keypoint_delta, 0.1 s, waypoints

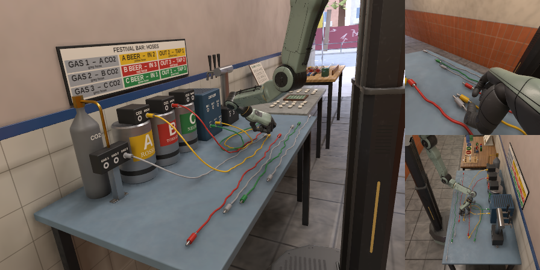R 281 468 1410, 14 90 42, 96 -2 -29, 8, tips 22 37 128, 24 76 130, 8 52 90, -13 48 80. Base. Camera 1309, -3 31 95, 100 9 0

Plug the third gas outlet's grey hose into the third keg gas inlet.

R499504494505501499496500501t500499500i500501500m500500500r500500500 B500500500
